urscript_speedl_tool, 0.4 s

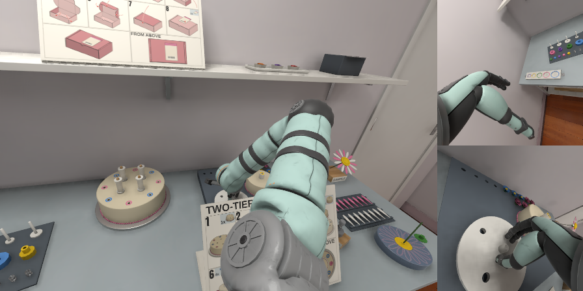R 100 542 551, 0 100 0, 48 0 88, 34, tips 13 17 104, 20 64 105, 5 64 105. L -487 110 -273, 0 100 0, 91 0 -41, 81, tips 13 10 103, 18 -89 104, 3 -90 105. Base. Head -66 27. Camera 617, 4 48 88, 100 -8 0

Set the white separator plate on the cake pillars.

speedl(in_tool([0.000, 0.001, 0.010, 0.00, 0.00, 0.00]), a=5) # right
rq_move(149) # right
set_thumb([0.000, 0.000, -0.001]) # right
set_index([0.000, -0.002, 0.000]) # right
set_middle([0.000, -0.001, 0.000]) # right
speedl(in_tool([0.000, 0.000, 0.000, 0.00, 0.00, 0.00]), a=5) # left
rq_move(0) # left
set_thumb([0.000, 0.000, 0.000]) # left
set_index([0.000, 0.000, 0.000]) # left
set_middle([0.000, 0.000, 0.000]) # left
set_base([0.000, 0.000, 0.000])
set_head([0.00, 0.00])
